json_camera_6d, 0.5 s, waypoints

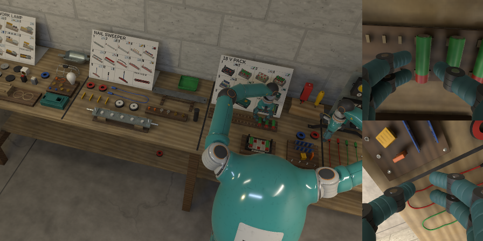R 747 88 1718, -6 65 76, 61 -58 54, 15, tips 0 -17 145, 12 16 147, -12 16 147. L 465 -12 1939, -6 66 75, 97 22 -11, 24, tips 0 21 146, 12 -20 147, -12 -20 147. Base. Camera 1485, 6 -65 -76
{"right": {"position": [0.747, 0.088, 1.718], "rotation": [-0.791, -0.494, 0.360, 0.609, -0.581, 0.540], "gripper": 0.015, "thumb": [0.000, -0.017, 0.145], "index": [0.012, 0.016, 0.147], "middle": [-0.012, 0.016, 0.147]}, "left": {"position": [0.465, -0.012, 1.939], "rotation": [0.236, -0.722, 0.650, 0.970, 0.216, -0.112], "gripper": 0.024, "thumb": [0.000, 0.021, 0.146], "index": [0.012, -0.020, 0.147], "middle": [-0.012, -0.020, 0.147]}, "base": [0.000, 0.000, 0.000]}

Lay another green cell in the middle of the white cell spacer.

{"right": {"position": [0.747, 0.088, 1.718], "rotation": [-0.791, -0.494, 0.360, 0.609, -0.581, 0.540], "gripper": 0.015, "thumb": [0.000, -0.017, 0.145], "index": [0.012, 0.015, 0.147], "middle": [-0.012, 0.015, 0.147]}, "left": {"position": [0.464, 0.000, 1.953], "rotation": [0.236, -0.723, 0.649, 0.970, 0.217, -0.112], "gripper": 0.024, "thumb": [0.000, 0.021, 0.145], "index": [0.012, -0.020, 0.147], "middle": [-0.012, -0.019, 0.147]}, "base": [0.000, 0.000, 0.000]}
